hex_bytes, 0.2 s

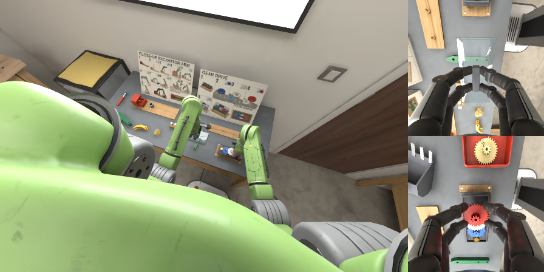R 202 786 253, 0 100 0, -33 0 -94, 25, tips 19 -21 146, 18 20 146, -18 23 146, -18 -23 146. L -51 709 341, 0 100 0, -34 0 -94, 7, tips 19 11 146, 18 -12 146, -18 -11 146, -18 12 145. Base. Camera 865, 0 91 42, 100 0 0

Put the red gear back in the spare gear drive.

80080085A800800800EB8800800800800800800800800800800800800800800800800800800FFF800800800800800800800800800800800800800800800
